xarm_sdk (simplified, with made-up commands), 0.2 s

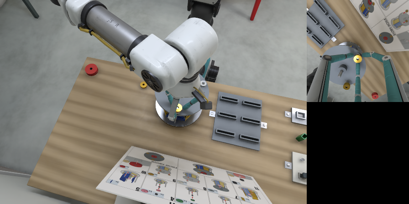R 533 42 149, 0 0 -100, 44 -90 0, 33, tips 0 -23 200, 20 11 200, -19 12 199. Camera 782 75 738, -37 -17 -91, -35 94 -3
arm.set_servo_cartesian([533.4, 42.5, 148.7, 179.9, 0.0, 26.1])
arm.set_gripper_position(158)
arm.move_thumb(0.0, -22.9, 200.0)
arm.move_index(19.6, 10.9, 199.8)
arm.move_middle(-19.4, 11.7, 199.4)

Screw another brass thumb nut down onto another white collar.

arm.set_servo_cartesian([533.0, 42.4, 148.8, 180.0, 0.0, 61.1])
arm.set_gripper_position(159)
arm.move_thumb(0.0, -22.1, 199.9)
arm.move_index(20.2, 10.6, 199.7)
arm.move_middle(-19.5, 11.6, 199.3)
